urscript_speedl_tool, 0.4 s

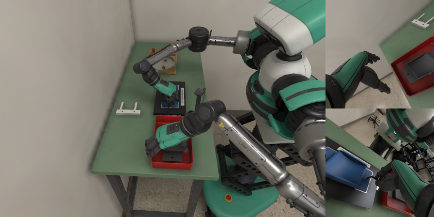R 21 620 665, 6 100 -4, 99 -6 -15, 0, tips 15 39 124, 23 53 126, 6 54 125, -10 43 56, -22 42 51. L 8 527 344, 0 100 -1, 100 0 -8, 96, tips 15 10 124, 21 -102 125, 4 -104 125, -12 -104 121, -28 -102 104. Base. Camera 695, -1 71 71, 100 2 0

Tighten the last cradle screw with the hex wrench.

speedl(in_tool([0.001, -0.001, 0.004, 0.00, 0.02, 0.03]), a=5) # right
rq_move(255) # right
set_thumb([0.000, 0.000, 0.000]) # right
set_index([0.000, 0.000, 0.000]) # right
set_middle([0.000, 0.000, 0.000]) # right
set_ring([0.000, 0.000, 0.000]) # right
set_little([0.000, 0.000, 0.000]) # right
speedl(in_tool([0.000, 0.000, 0.000, 0.00, 0.00, 0.00]), a=5) # left
rq_move(0) # left
set_thumb([0.000, 0.000, 0.000]) # left
set_index([0.000, 0.000, 0.000]) # left
set_middle([0.000, 0.000, 0.000]) # left
set_ring([0.000, 0.000, 0.000]) # left
set_little([0.000, 0.000, 0.000]) # left
set_base([0.000, 0.000, 0.000])
